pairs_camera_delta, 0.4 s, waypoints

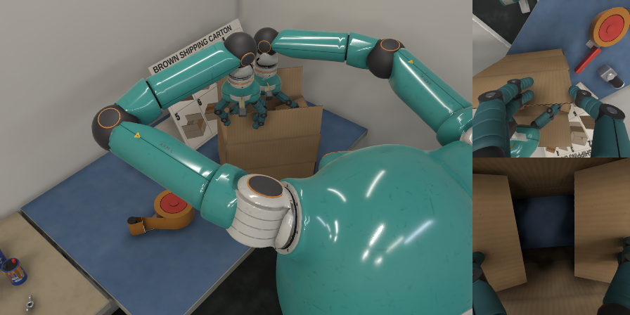R 78 -111 1265, 0 80 60, -99 8 -11, 126, tips 0 -102 125, 12 103 128, -12 102 129. L 13 -93 1102, 2 56 83, -100 1 2, 55, tips 0 37 146, 12 -35 147, -12 -36 147. Base. Camera 1786, 0 -73 -69

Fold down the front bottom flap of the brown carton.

R: position x=+2 y=+7 z=+5 rotation rx=-0.6 ry=+0.8 rz=-0.7 thumb thumb_x=+0 thumb_y=-5 thumb_z=-5 index index_x=+0 index_y=+0 index_z=+0 middle middle_x=+0 middle_y=-3 middle_z=+1 | L: position x=-5 y=-9 z=+36 rotation rx=+0.3 ry=-1.4 rz=-4.0 grip=+1 thumb thumb_x=+0 thumb_y=+0 thumb_z=+0 index index_x=+0 index_y=+1 index_z=+0 middle middle_x=+0 middle_y=+0 middle_z=+0 | base forward=+0 left=-1 turn_left=+0.0
